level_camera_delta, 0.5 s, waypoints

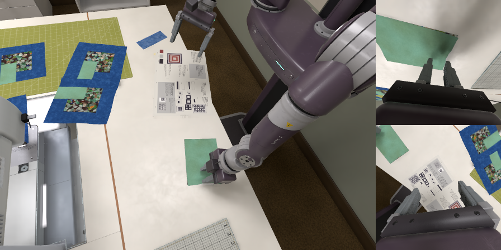R 37 433 548, -30 91 -28, -91 -18 37, 94. L 121 638 161, -34 94 -4, 11 0 -99, 30. Camera 676, 8 87 48, 100 -9 0

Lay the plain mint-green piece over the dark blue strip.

R501500500 L500491500500500500540
